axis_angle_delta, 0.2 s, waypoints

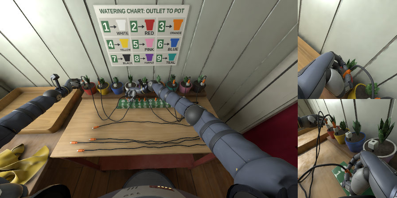R 601 157 60, -47 59 -66, 81 58 -5, 2, tips 17 35 106, 18 58 109, 7 44 66, -10 42 58, -22 41 53. L 697 458 145, 66 -63 -40, -68 -73 1, 2, tips 18 -34 106, 18 -58 108, 7 -45 66, -10 -42 58, -22 -40 53. Base. Head 0 48. Camera 129 0 593, 67 0 -74, 0 -100 0

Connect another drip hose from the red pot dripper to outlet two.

right position: 0.0 -0.1 -0.3; rotation: 0.07 0.15 -0.99 0.1; gripper: 0.0; thumb: 0.0 0.3 -0.1; index: 0.1 -0.4 -0.2; middle: 0.0 0.0 0.0; ring: 0.0 0.0 0.0; little: 0.0 0.0 0.0
left position: -0.1 0.0 -0.3; rotation: -0.49 0.87 -0.11 0.1; gripper: 0.0; thumb: 0.0 -0.2 -0.1; index: 0.0 0.3 -0.1; middle: 0.0 0.0 0.0; ring: 0.0 0.0 0.0; little: 0.0 0.0 0.0
base: 0.0 0.0 0.0
